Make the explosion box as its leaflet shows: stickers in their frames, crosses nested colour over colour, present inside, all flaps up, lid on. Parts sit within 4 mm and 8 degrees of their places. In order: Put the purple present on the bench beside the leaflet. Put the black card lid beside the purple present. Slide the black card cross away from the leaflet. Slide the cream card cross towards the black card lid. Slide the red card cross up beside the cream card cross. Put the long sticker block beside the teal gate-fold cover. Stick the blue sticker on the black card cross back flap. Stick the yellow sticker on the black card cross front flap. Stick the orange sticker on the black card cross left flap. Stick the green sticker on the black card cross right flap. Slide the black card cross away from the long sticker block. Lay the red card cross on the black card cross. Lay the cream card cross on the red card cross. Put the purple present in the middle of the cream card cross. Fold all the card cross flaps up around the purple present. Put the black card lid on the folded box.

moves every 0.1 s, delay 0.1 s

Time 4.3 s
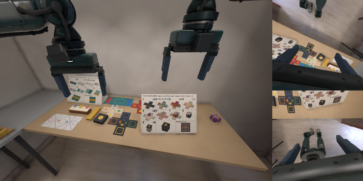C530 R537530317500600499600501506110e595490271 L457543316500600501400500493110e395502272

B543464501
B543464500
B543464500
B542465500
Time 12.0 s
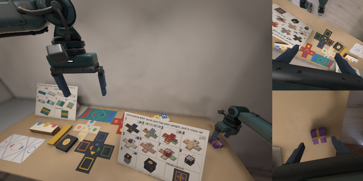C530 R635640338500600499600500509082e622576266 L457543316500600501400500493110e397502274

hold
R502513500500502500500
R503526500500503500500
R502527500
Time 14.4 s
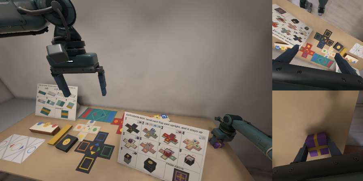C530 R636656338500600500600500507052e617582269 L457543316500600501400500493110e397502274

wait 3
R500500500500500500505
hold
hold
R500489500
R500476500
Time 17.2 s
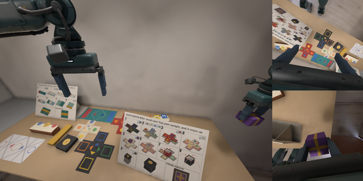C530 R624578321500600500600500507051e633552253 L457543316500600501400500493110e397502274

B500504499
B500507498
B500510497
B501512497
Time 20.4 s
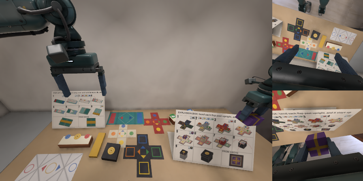C530 R624578321500600500600500507051e634552253 L457543316500600501400500493110e398502274

B502526493
B502524493
B502521494
B501519495
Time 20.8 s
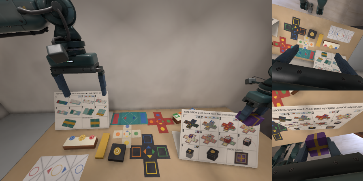C530 R624578321500600500600500507051e634552253 L457543316500600501400500493110e398502274

B501516496
B501514497
B501511497
B501509498
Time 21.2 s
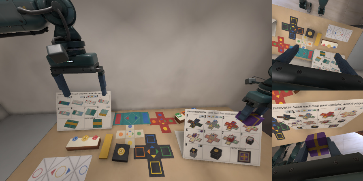C530 R624578321500600500600500507051e633552253 L457543316500600501400500493110e397502274

B500506498
hold
hold
hold
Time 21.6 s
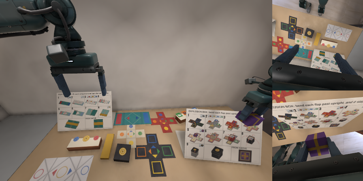C530 R624578321500600500600500507051e633552253 L457543316500600501400500493110e397502274

hold
hold
hold
hold
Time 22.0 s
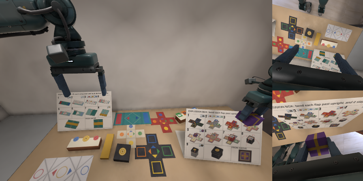C530 R624578321500600500600500507051e633552253 L457543316500600501400500493110e397502274

R500504497
R500511493
R499525490
R499539488
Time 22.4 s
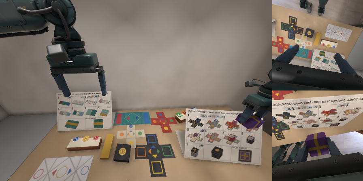C530 R624582319501600500600500507051e633549249 L457543316500600500400500493110e397502274

R499546487
R499548487501501501500
R499548487
R499547487
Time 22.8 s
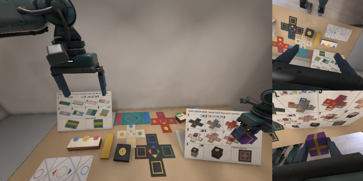C530 R623602314500600500600500507051e634534241 L457543316500600500400500493110e397502274

R499546487
R499547488
R499547488
R499547487
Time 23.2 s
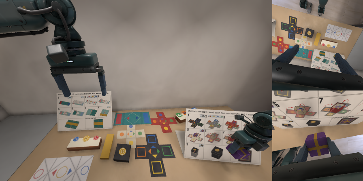C530 R623623308500600500600500507051e634535241 L457543316500600501400500493110e397502274

R499546487
R499546488
R499546488
R499542490
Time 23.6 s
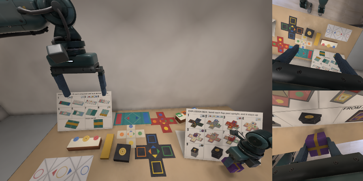C530 R622644303499600500600501507051e634542244 L457543316500600501400500493110e397502274

R499532494
R499520498
R500509499
R500504499499500500520
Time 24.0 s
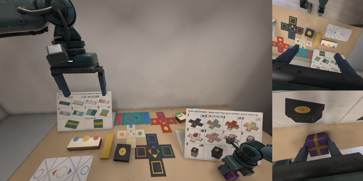C530 R622655301500600500600500506052e634551246 L457543316500600501400500493110e397502274

hold
R500504500500500500500
hold
R500496500
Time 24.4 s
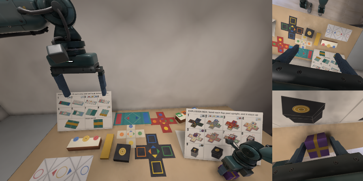C530 R622657300500600500600500506072e634552245 L457543316500600500400500493110e397502274

R500485500
R501474500
R500469500
R500470500
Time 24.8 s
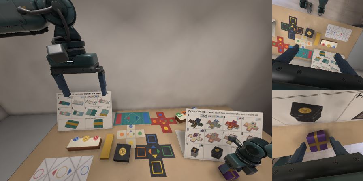C530 R622649300500600500600500506072e634547245 L457543316500600501400500493110e397502274

R500482500
R500494500
R500500500
hold
R497499501500500500538
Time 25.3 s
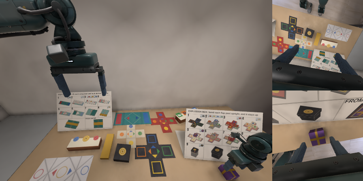C530 R622642300500600500600500507072e634540243 L457543316500600501400500493110e397502274

R481490504500501500500
R463482507
R453484508500501500500
R450490509500502500500
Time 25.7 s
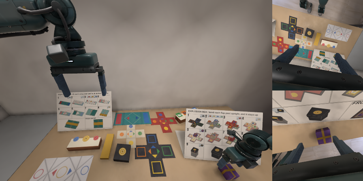C530 R614638302500600500600500506094e634541244 L457543316500600501400500493110e397502274

R450495509
R450498509500501500500
R449500509500501500500
R449500510500502500500e485546524
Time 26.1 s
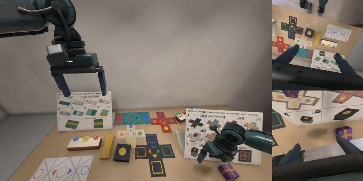C530 R592635306500600500600500503110e633556248 L457543316500600501400500493110e397502274

R449500510
R449500509500501500500
R449500509500501500500
R449499509500501500500
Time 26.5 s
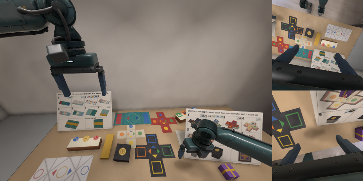C530 R569635310500600500600500501110e624576260 L457543316500600501400500493110e397502274

R449500509500501500500
R449500509500502500500
R449500509
R450499509501501500500
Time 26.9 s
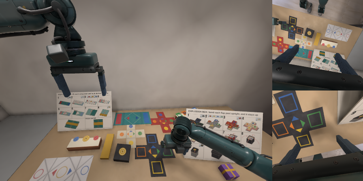C530 R547635314500600499600500498110e608590274 L457543316500600501400500493110e397502274

R450499509501501500500e459511527
R449500509e461501530
R449500509500502500500e460498527
R450500509e456501521
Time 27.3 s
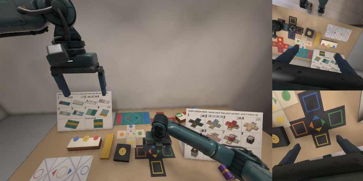C530 R524635318500600500600500496110e590595286 L457543316500600501400500493110e397502274

R450500508501501501500e455502516
R450500508501501501500
R450502509501502500500
R450506509
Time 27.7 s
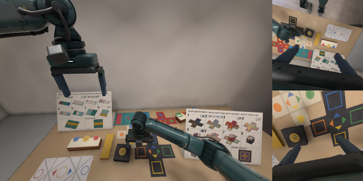C530 R502636322500600500600500494110e570595295 L457543316500600501400500493110e397502274

R452513509500501501500
R458517508501501501500
R475512505
R492504502
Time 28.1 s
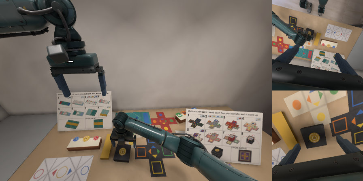C530 R481641325501600500600499491110e549594296 L457543316500600501400500493110e397502274

hold
hold
hold
hold
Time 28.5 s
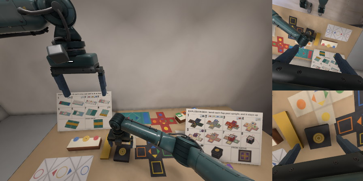C530 R479642326500600500600500491110e547594296 L457543316500600501400500493110e397502274

R501513496499502500500
R501526493
R501526494500501500500
R500521498
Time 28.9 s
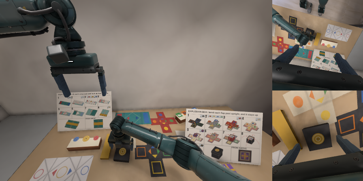C530 R479648324500600499599500490110e547596294 L457543316500600501400500493110e397502274

R500520500
R500518500e499502498
R500510500
hold
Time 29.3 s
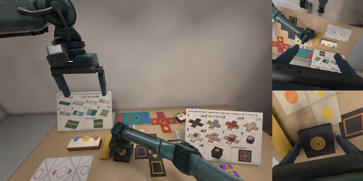C530 R479657324500600500599500489110e547598292 L457543316500600501400500493110e397502274

hold
R500500500500500500495
hold
R500500500500500500495
